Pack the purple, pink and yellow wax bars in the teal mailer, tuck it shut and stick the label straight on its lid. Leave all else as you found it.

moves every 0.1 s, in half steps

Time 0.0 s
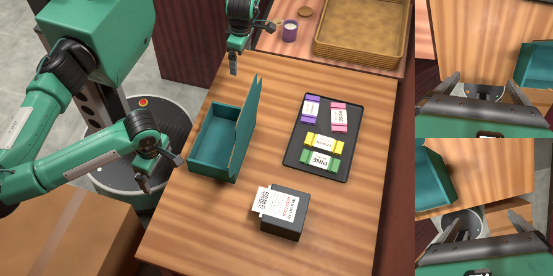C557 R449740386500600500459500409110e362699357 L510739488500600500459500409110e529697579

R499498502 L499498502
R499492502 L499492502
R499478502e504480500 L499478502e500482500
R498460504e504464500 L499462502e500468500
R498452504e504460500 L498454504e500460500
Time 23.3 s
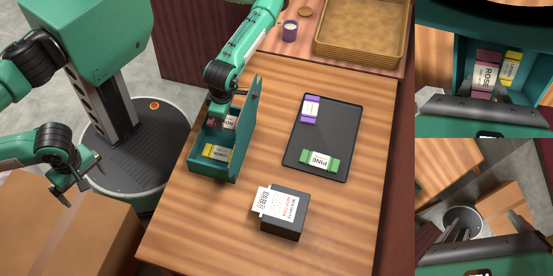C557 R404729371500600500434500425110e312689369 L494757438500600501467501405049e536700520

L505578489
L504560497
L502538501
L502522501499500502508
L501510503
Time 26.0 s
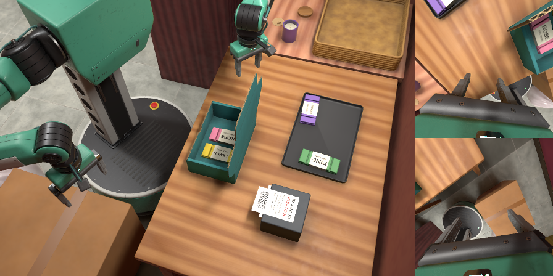C557 R404729372500600500434500425110e312687369 L519747484499600500411499454062e538697575

L607504486500536500500
L607502486501538498500
L608502484499538497500
L608504484498536499500
L606504479498536499500e509498464
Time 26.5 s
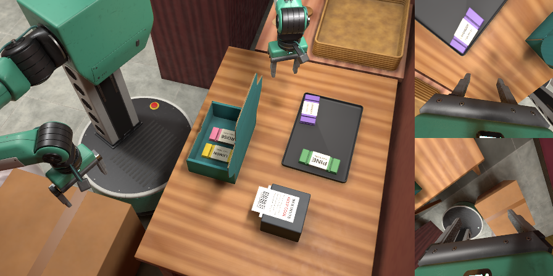C557 R404729372500600500434500425110e312687369 L548748480499600500401499486062e539698573

L599504471499536497500e510496453
L585504455499538497500e511498436
L571506441501536498500
L554506435501532498500
L535506437498526499500
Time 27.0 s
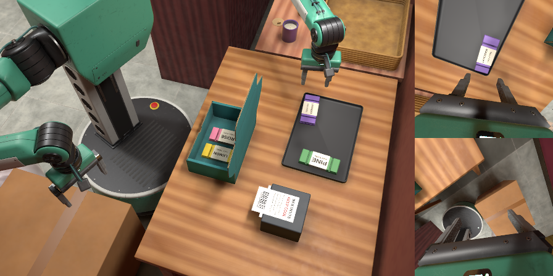C557 R404729372500600500434500425110e312687369 L570750468499600501402499519062e541698556

L521504452498518499500
L511502470499510497500
L503500486499504497500
hold
hold
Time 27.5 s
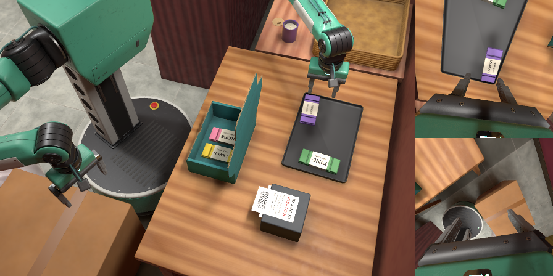C557 R404729372500600500434500425110e312688369 L573751460500600500404500528062e541699548

L499498502
L499500502
L496508503
L491518505
L484536505500502500500
L479550507e500518504
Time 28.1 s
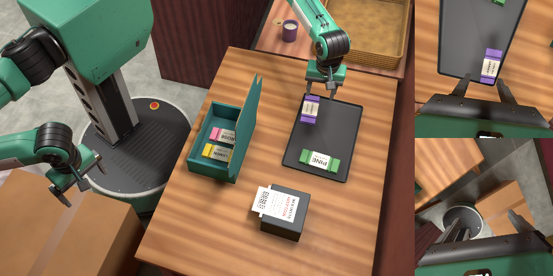C557 R404729372500600500434500425110e312687369 L571755461500600500404500528062e541701549

L479556507e499518506
L483552507
L489544504
L496534503
L499524502
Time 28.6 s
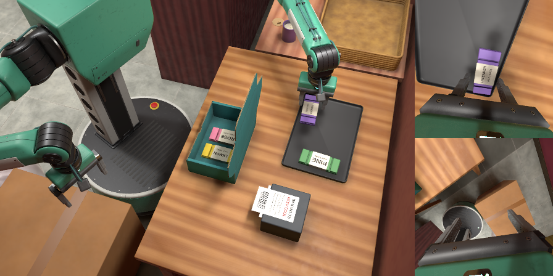C557 R404729372500600500434500425110e312687369 L568769461500600500404500529062e541705551

L499514502
L497506501
hold
L499506502500502500497
hold
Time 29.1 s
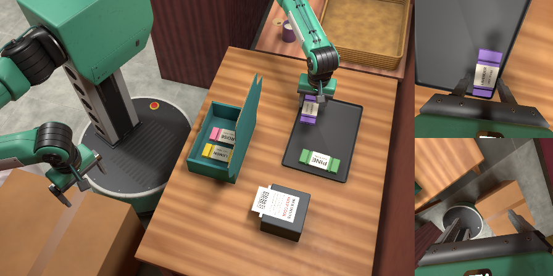C557 R404729372500600500434500425110e312687369 L568770461500600500404500529061e541706550

L499504502500500500497
L499504502500500500497
L499504502499500497497
L499504502499500497497
L499504502500500500497
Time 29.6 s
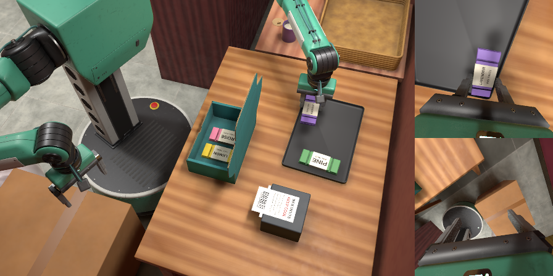C557 R404729372500600500434500425110e312687369 L568770461500600500404500529053e541706550

L499504502500500500497
L501504503499498497497
L501504503499498497497
hold
L501506503500500500497
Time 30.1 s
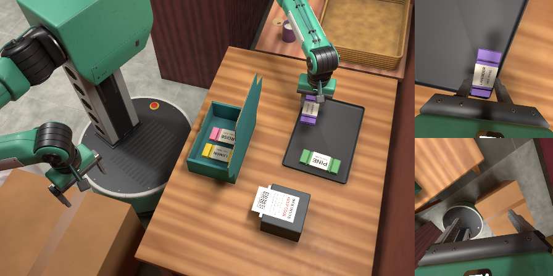C557 R404729372500600500434500425110e312687369 L568770461500600500404500529049e541706550

hold
hold
L501500503
L501498503
L501494503
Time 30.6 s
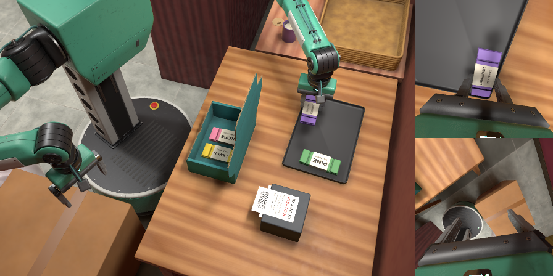C557 R404729372500600500434500425110e312687369 L568770462499600500404499529049e541706550

L502494501
L510494498
L518496495
L524496492
L526498493500500500508
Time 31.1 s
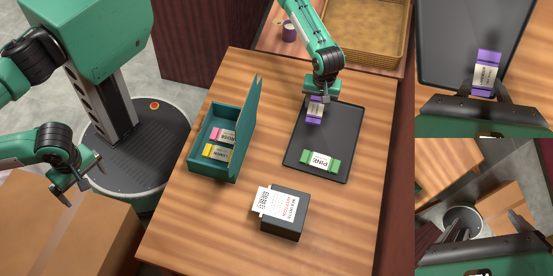C557 R404729372500600500434500425110e312687369 L572769460499600500404499529049e541706548

L517498497
hold
L499498502
hold
L499504502
L499508502
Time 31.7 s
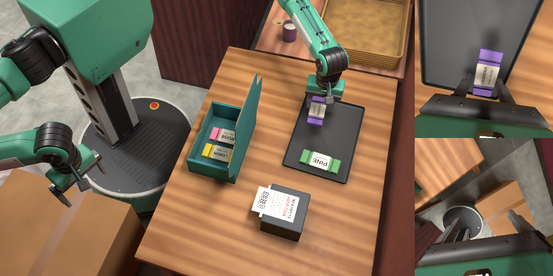C557 R404729372500600500434500425110e312687369 L574770460500600500404499529057e541707547

L499512502
L499510502
L499506502
hold
hold
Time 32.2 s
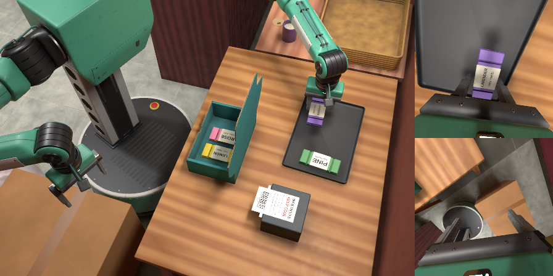C557 R404729372500600500434500425110e312687369 L574772460499600500404499529057e540708547

L499498502500500500497
hold
L499498502500500500497
hold
L499498502498500499497
